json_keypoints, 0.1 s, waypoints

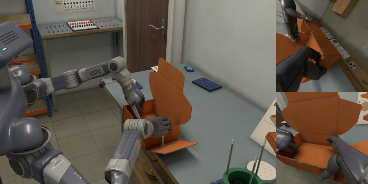R 524 -68 70, 3 70 -71, 100 1 4, 96, tips -5 -1 122, 21 130 107, 4 130 108, -13 130 105, -31 125 84. L 553 115 42, 35 18 -92, -2 98 19, 6, tips 15 -37 124, 23 -58 124, 6 -57 124, -11 -43 56, -22 -42 51. Base. Camera 117 -898 727, 36 81 -47, 91 -40 0
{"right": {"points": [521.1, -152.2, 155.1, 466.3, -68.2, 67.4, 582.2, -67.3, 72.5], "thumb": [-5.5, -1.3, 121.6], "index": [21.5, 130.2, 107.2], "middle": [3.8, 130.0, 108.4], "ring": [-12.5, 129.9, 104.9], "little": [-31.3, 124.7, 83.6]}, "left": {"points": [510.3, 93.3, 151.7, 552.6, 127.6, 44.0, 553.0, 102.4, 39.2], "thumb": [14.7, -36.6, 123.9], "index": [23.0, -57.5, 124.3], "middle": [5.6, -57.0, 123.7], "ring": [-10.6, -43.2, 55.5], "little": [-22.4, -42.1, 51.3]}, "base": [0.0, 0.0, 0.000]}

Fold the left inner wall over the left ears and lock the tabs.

{"right": {"points": [523.2, -153.6, 152.5, 467.3, -68.9, 66.0, 583.3, -68.0, 69.9], "thumb": [-8.2, 2.1, 121.7], "index": [21.5, 130.3, 107.2], "middle": [3.7, 130.2, 108.4], "ring": [-16.5, 130.2, 105.3], "little": [-28.3, 122.5, 86.2]}, "left": {"points": [520.4, 91.5, 132.9, 552.7, 123.9, 21.5, 552.9, 103.5, 17.5], "thumb": [16.4, -47.8, 119.9], "index": [22.9, -53.1, 122.8], "middle": [6.6, -55.6, 122.5], "ring": [-10.2, -43.1, 56.5], "little": [-21.8, -42.1, 51.2]}, "base": [0.4, 0.3, 0.000]}
